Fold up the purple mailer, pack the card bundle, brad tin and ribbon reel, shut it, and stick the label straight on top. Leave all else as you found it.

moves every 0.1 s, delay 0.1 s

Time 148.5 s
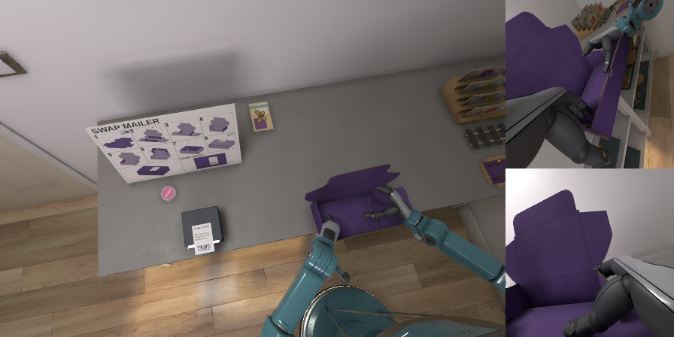C568 R597745314409540512498466594082t518499624i521595625m504595625e692722238 L556743283500600500450500414068t515495625i521413625m504411625e506710203

L493500505497516502500
Rt471499495 L494500505498513502500
L496500503498507501500
Rt472500495 L498501502m499503500
hold
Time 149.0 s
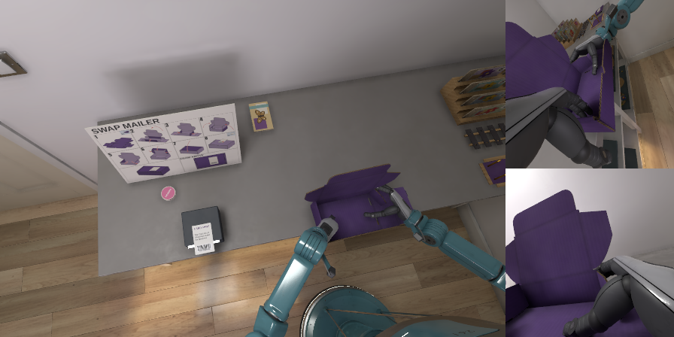C568 R597745314409540512498466594081t518499624i521595625m504595625e692722238 L553742285497600496432495427067t515495625i521413625m504412625e503705209

hold
R502513501 L499502502501503503500t500499500i500503500m500502500
Rt471500495i501500500 L499502503502508505500t500496500i500505500m500501500
L499503504503512506500m499500500
Rt471501495 L500503504504514507500i500505500m499500500
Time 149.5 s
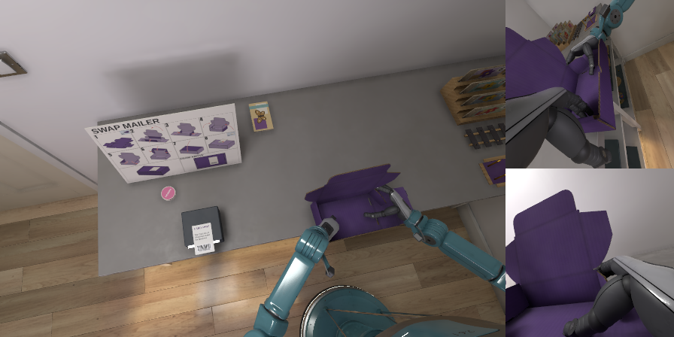C568 R597745314409540512498466594081t518499624i521595625m504595625e692722238 L553742285492600499426493433063t515493625i521416625m504413625e503704210

Ri500499500 L501503504504515508500t500497500i500505500
L501502505504515508500t500497500i500505500
L502503505504515508500t500496500i500499500m501500500
L502503505505515508500i500499500
L502504506506514507500t500496500
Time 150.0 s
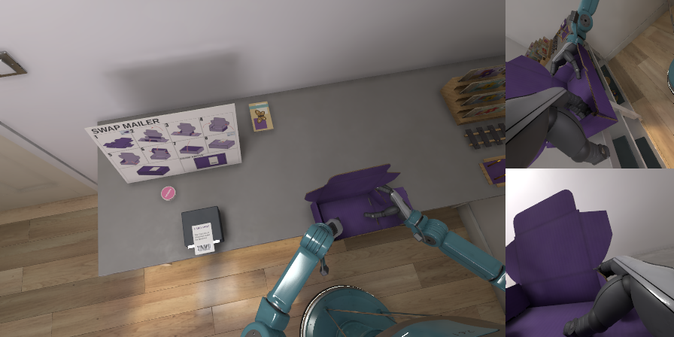C568 R597746314409540512498466594081t518499624i521595625m504595625e692722238 L553743288479597511412486455057t515488625i521419625m504412625e503702214

Rt470501495 L503504506507514507500t500496500
L502503506506512506500t500496500
L502502505505509504500t500496500
L501502503503505502500t500496500
Rt471501495 Lt500496500
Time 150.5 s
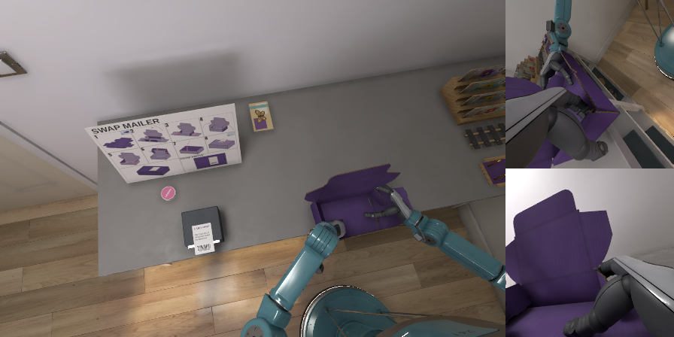C568 R597746314409540512498466594081t518499624i521595625m504595625e692722238 L554744290474593526406481472053t515483625i521419625m505412625e504701216

Rt471500496 Lt500496500
Ri500499501 Lt500496500
Rt472500495 Lt500496500
Rt472499495 Lt499496500
Lt499496500
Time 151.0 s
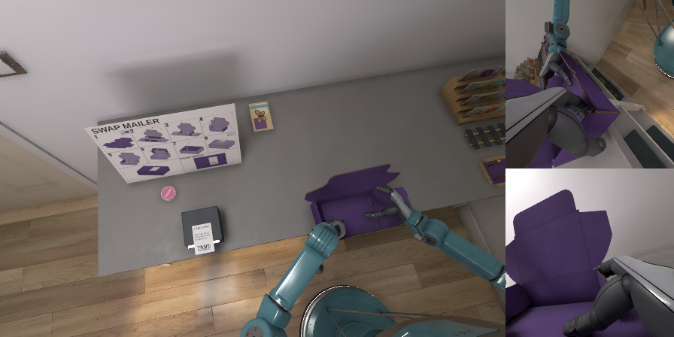C568 R597746314409540512498466594081t519500625i521596626m504595625e692721238 L554744290473592527406481473046t516477625i521419625m505412625e503701216

Rt472499495 Lt500496500
Rt472498495i500498500 Lt500496500
Rt473498495 Lt500496500
Lt500496500
Lt500496500
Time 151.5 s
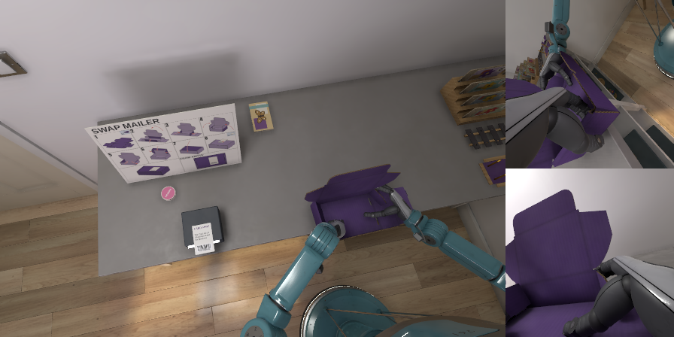C568 R597746314409540512498466594081t519499624i521595626m504595625e692722238 L554744290473593527406481473041t515471625i521419625m505412625e503701216

L499501501t500497500
L498501501t500496500
Rt472498495 L497501501t500496500
Lt500496500
L497501501t500496500
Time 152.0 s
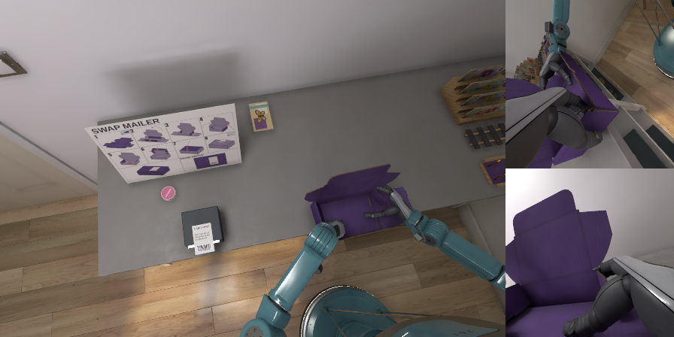C568 R597746314409540512498466594081t519499624i521595626m504595625e692722238 L554744290473593527406481473035t515465625i521418625m505412625e503701216

L497501501t500496500i500501500
L497501501t500496500i500501500
Rt472499495 L497501501t500496500i500501500
Ri499499500 Lt500498499i500501500
L498501501t500493497i500505500m500502500
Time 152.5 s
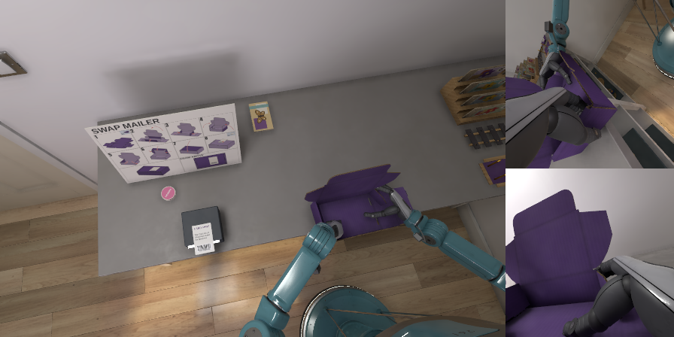C568 R597746314409540512498466594081t519499624i521595626m504595625e692722238 L553744290473593527406481473030t516460625i521417625m505412625e502701215

hold
Rt471499495i500499500 Lm500502500
Lt500496499i499505500m500502500
L500500501t500496499i499506500
Ri501500500 Lt500495498i500507499
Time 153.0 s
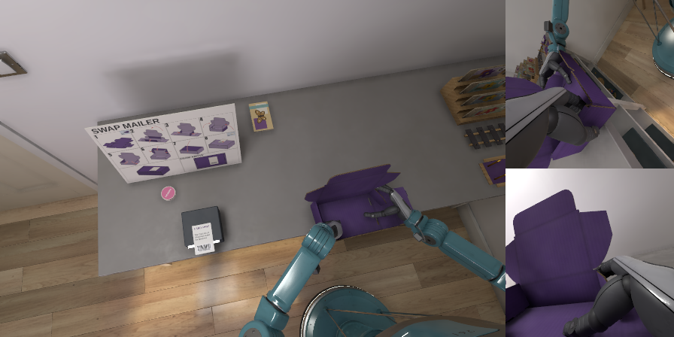C568 R597745314409540512498466594081t518499624i520595625m504595625e692722238 L552744290473593527406481473024t516455623i521418626m505415625e502701215

Lt501493498i500508499m500502500
Rt472499495 Lt501492497i500508499
Lt501491497m500503500
Lt501490496i500509499
Rt471499495 Lt501489496i500510499m500503499
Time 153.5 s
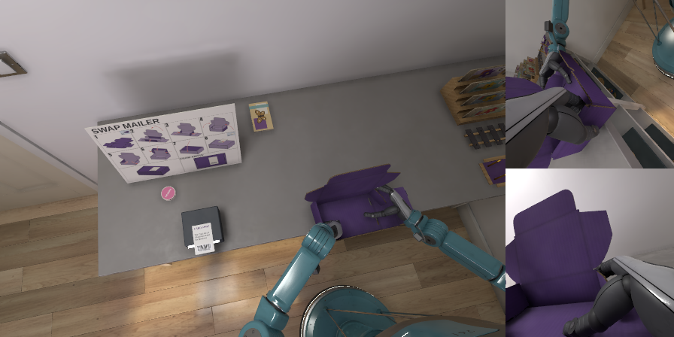C568 R597746314409540512498466594081t519499624i521595625m504595625e692722238 L552744290473592527406481473020t516454623i521420625m505418625e502701215

Lt501488495i499511499
Lt501487495i499511499m500502500
Lt501485494i499511498m500502500
Lt501484494i500512498m500502500
Lt502483493i500513498m500502499
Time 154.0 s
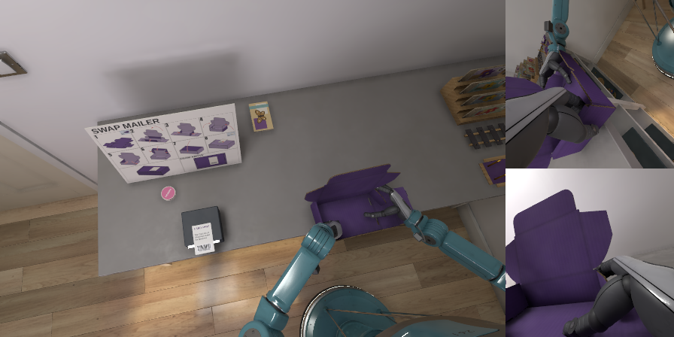C568 R597746314409540512498466594081t519499624i521595625m504595625e692721238 L552744290473592527406481473017t516453623i521422625m505421625e502701215

Lt502482492m500502499
Lt502481492i500513498m500502500
Lt502481491i499514498
Lt502480491i499515498m500502500
Lt502479490i499515497
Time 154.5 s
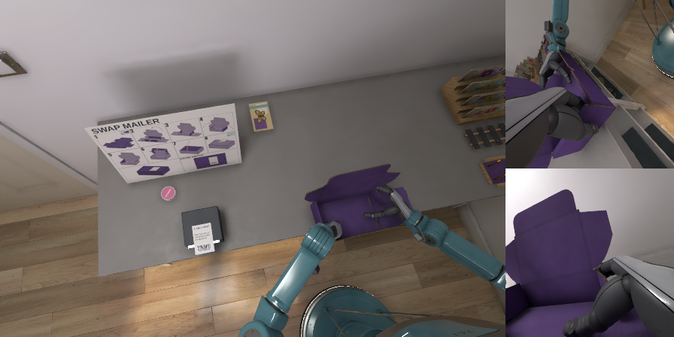C568 R597746314409540512498466594081t519499624i521595625m504595625e692721238 L552744290473592527406481473014t516452623i521423625m505422624e502701215

Lt502478489i500516497m500503499
Lt503477489
Lt503477488i500516497
R502511501 Lt503476487i499517496
R502504501 Lt503475487i499518496m500503500
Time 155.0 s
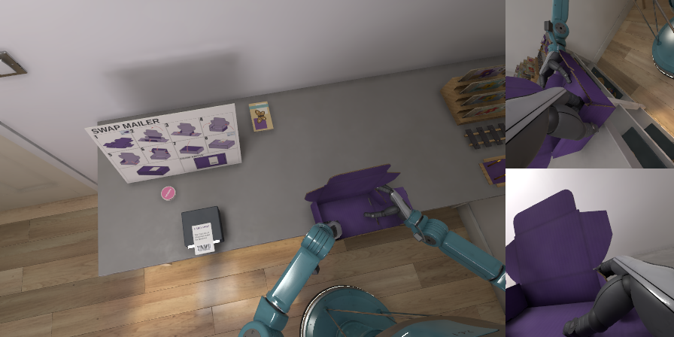C568 R597746314409540512498466594081t519499624i521595625m504595625e692721238 L552744290473592527406481473013t516451623i522423625m505423624e502701215

R504497502 Li499519496
R516496504i501499501 Lt503474487i499521495m500506499
R530498507t477497495 Lt503475487i499522495
R540495506t481497495 Lt503476487i499524494m500508498
R544489503t487496496i501500500 Lt504476487i499526493m500511497
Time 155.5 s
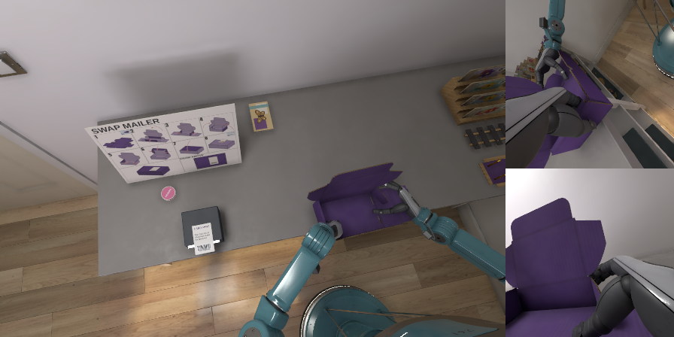C568 R605742316410541513498465594079t503501623i521595626m504595625e698719238 L552744290474593527406481473007t515445621i521423625m505423624e502701215

R541484501t494495497 Lt504475486i500527493
R533482499t501497499i500501499 Lt505474485i500527492m500511497
R518486498501498498500t516500504 Lt505472484i499527492
R505490496501495495500t518502504
R499489495501491491500t516502503
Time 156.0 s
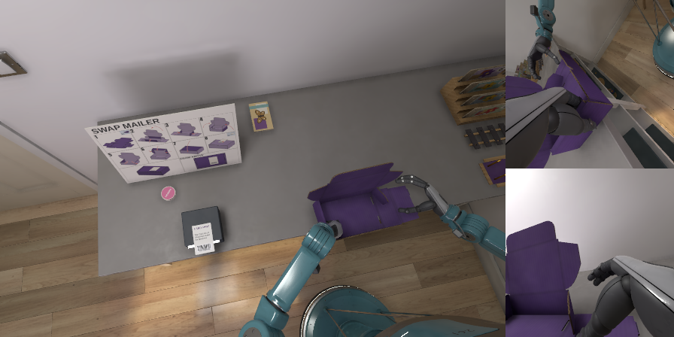C568 R621735315411544512494464593084t503496622i522595625m504595625e715708238 L552744290474593527406481473005t515445622i521425625m504424624e502701215

R499487493501489488500
R499485491503488487500
R499485490504488487500t502500500
R499486491507489487500
R499487491509489488500
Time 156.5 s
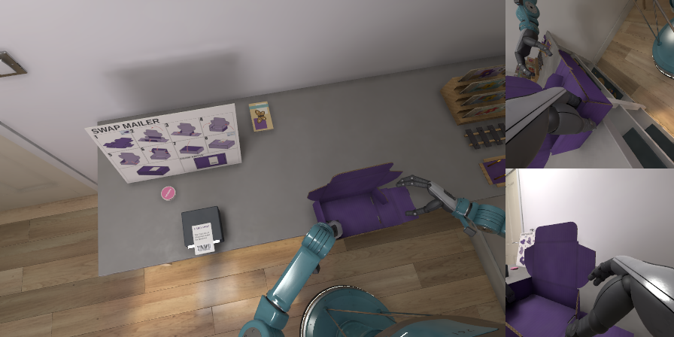C568 R621728311422563498468464587082t515498624i522596625m504595625e723692250 L552744290473593527406481473005t515445622i521425625m504424624e502701215

R498487491510489489500
R498487491511489490500
R498488491512489490500
R499488491512489490500
R498488490512489490500
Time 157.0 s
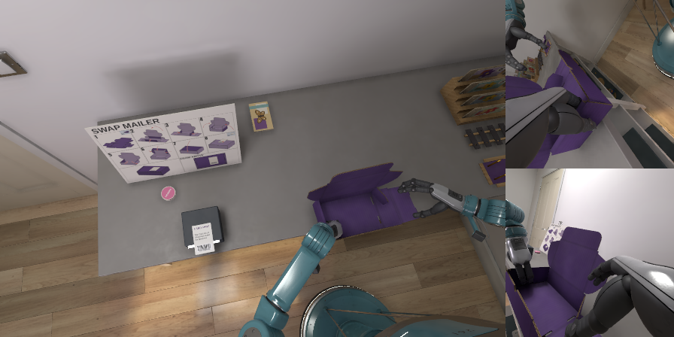C568 R621722306437578498444456570082t515498624i522596625m504595625e726678258 L552744290473593527406481473005t515445622i521425625m504424624e502701215

R497489490512488491500
R493492492512488491500
R488495495512488492500
R480499498511487493500
R476502501511486494500
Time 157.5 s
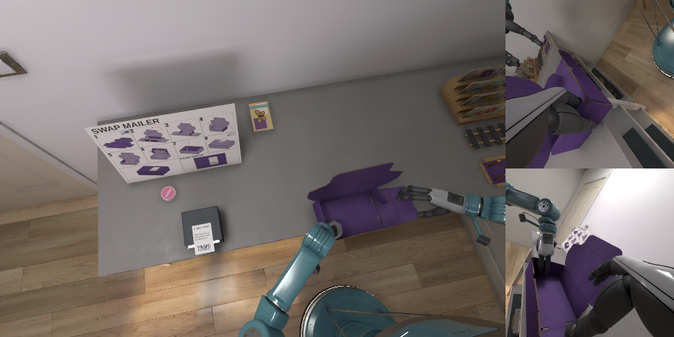C568 R618718302451587505423454545082t515498624i522596625m504595625e725668264 L552744290473593527406481473005t515445622i521425625m504424624e502701215

R474503502510485495500 Lt506474484m500511497
R473504501510485495500e471482531
R475504502510485495500e468477530
R477504503509485495500e471486523
R477504504508485495500
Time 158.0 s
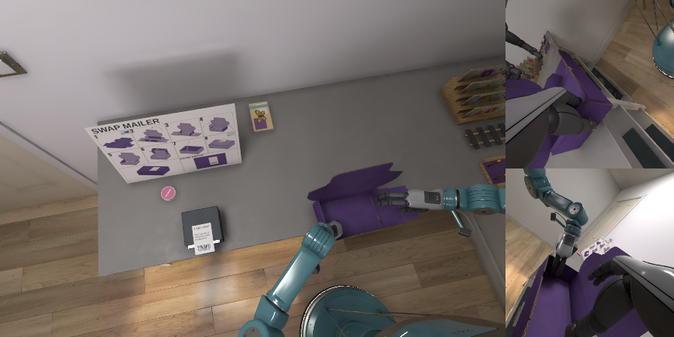C568 R605720303457590508412457517082t515498624i522596625m504595625e712661279 L552744290473593527406481473005t515445622i521425625m504424624e502701215

R476505502508484495500
R477504502508483496500
R478503502507484497500
R482503502505487498500
R487502501504490498500
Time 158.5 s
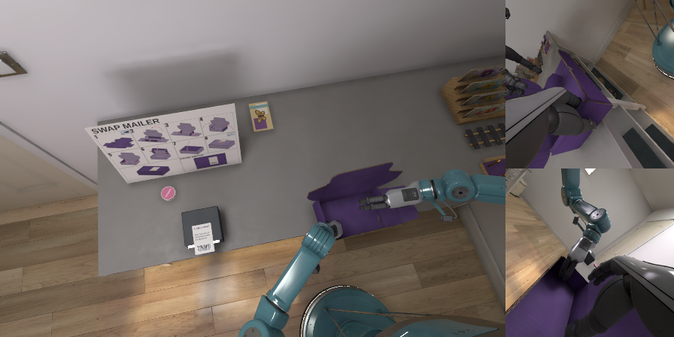C568 R593722305462592509408464484082t515498624i522596625m504595625e699668286 L552744290473593527406481473005t515445622i521425625m504425624e502701215

R493501500
Lt505475485
R500500501500500500500
hold
hold
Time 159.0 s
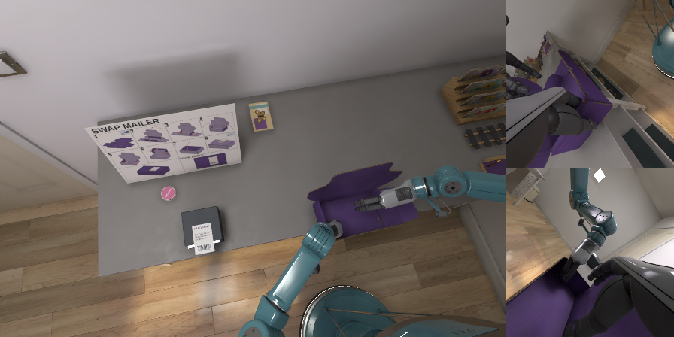C568 R589723305463593509409467475082t515498624i522596625m504595625e694670287 L552744290473593527406481473005t515445622i521425625m504425624e502701215

hold
hold
hold
L500500499
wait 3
Rt502501501i500501500
Rt526516501i500511497m500507500
Rt551543491i502526490m500522499
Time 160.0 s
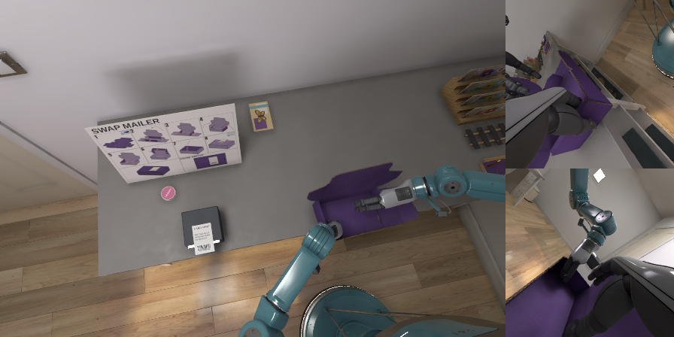C568 R589723305463593509409466475082t515498624i522596625m504595625e694670287 L552744290473593527406481473005t515445622i521425625m504425624e502701215

Rt554568472i504536481m500539491
Rt525580456i504531480m500546480
Rt490567458i503519485m500533479
Ri501509492 Lt505475486m500511496
Rt489513491i501501499m500505494
